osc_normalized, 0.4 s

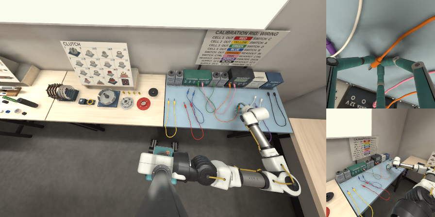R 555 -617 11, 51 -13 -85, 24 97 0, 5, tips 0 -18 197, 2 4 197, -4 3 198. Base. Camera 109 -3 924, 36 5 -93, 13 -99 -1

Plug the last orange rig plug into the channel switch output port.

[0.106, 0.237, 0.290, -0.029, 0.002, 0.101, 0.68, 0.000, -0.061, 0.039, 0.070, 0.040, 0.068, -0.074, 0.045, 0.069, 0.000, 0.000, 0.000]
